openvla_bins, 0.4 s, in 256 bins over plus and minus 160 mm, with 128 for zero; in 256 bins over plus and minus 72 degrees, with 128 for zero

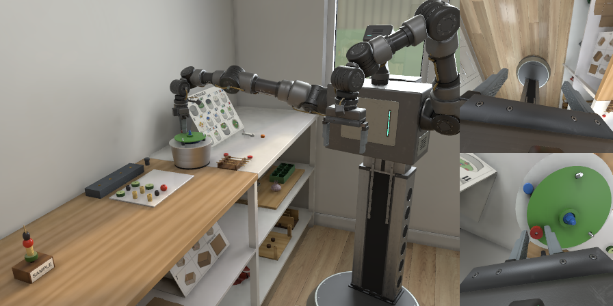R -226 -113 2041, 4 94 35, 34 31 -89, 33. L 355 -23 1305, 4 94 34, -76 -19 62, 110. Base. Camera 743, -4 -94 -34

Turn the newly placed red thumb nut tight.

128 128 128 128 128 128 0 128 128 128 128 128 128 255 128 128 128
